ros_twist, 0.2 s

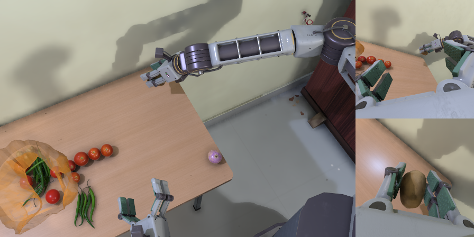R 765 -412 121, 66 -5 -75, -25 -96 -15, 47. L 642 -3 216, 52 -85 -5, -64 -43 64, 111. Camera 458 270 1206, 14 -45 -88, -95 -31 0

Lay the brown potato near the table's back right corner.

right_twist: {linear: {x: 0.005, y: -0.013, z: -0.052}, angular: {x: -0.49, y: -0.14, z: 0.12}}
right_gripper: {position: 0.037}
left_twist: {linear: {x: 0.000, y: 0.000, z: 0.000}, angular: {x: 0.00, y: 0.00, z: 0.00}}
left_gripper: {position: 0.111}
